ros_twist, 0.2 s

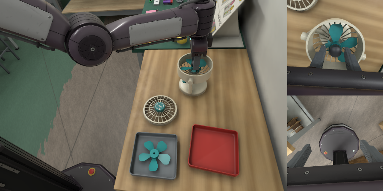R 375 21 935, 0 0 -100, 0 -100 0, 110. L 294 717 940, 0 0 -100, -57 82 0, 41. Base. Camera 518 230 1436, -46 41 -79, 78 61 -14

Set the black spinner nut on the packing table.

right_twist: {linear: {x: 0.000, y: 0.000, z: 0.000}, angular: {x: 0.00, y: 0.00, z: 0.00}}
right_gripper: {position: 0.110}
left_twist: {linear: {x: 0.000, y: -0.002, z: -0.001}, angular: {x: 0.01, y: -0.03, z: -2.22}}
left_gripper: {position: 0.041}
cmd_vel: {linear: {x: 0.000, y: 0.000}, angular: {z: 0.00}}
